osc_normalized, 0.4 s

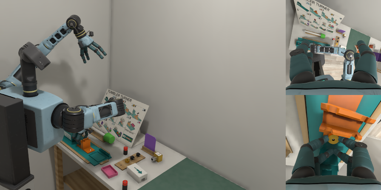R 414 19 813, 1 16 -99, -100 6 0, 18, tips 19 -17 130, 19 17 131, -19 4 126, -19 -5 126. L 455 -68 1367, 35 -36 -87, -7 -93 36, 112, tips 19 66 131, 19 -66 131, -19 -66 131, -19 66 131. Base. Camera -724 -929 1697, 85 39 -35, 44 -90 7

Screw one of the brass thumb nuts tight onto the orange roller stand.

[0.028, -0.008, -0.001, 0.001, 0.006, -0.388, 0.95, 0.000, 0.000, 0.000, 0.000, -0.007, -0.004, 0.000, 0.000, 0.000, 0.000, 0.000, 0.000, -0.002, -0.001, 0.001, 0.000, 0.000, 0.000, -1.00, 0.000, 0.000, 0.000, 0.000, 0.000, 0.000, 0.000, 0.000, 0.000, 0.000, 0.000, 0.000, 0.000, 0.000, 0.000]
